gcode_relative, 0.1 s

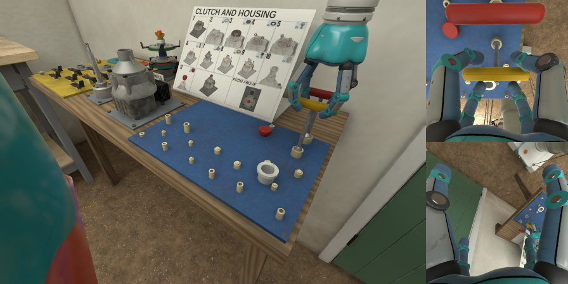R 383 -249 1301, 0 0 -100, 0 100 0, 126, tips 0 -73 123, 72 0 123, 0 72 123, -72 0 123. L 487 167 934, 1 0 -100, 80 -60 0, 48, tips 0 31 123, 30 0 124, 0 -31 124, -31 0 124. Base. Head 47 37. Camera 135 64 1087, 54 58 -61, 73 -68 0

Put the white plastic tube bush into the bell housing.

T2 G91 G1 X0.7 Y0.3 Z3.9 A0.0 B0.0 C0.0 S53.5
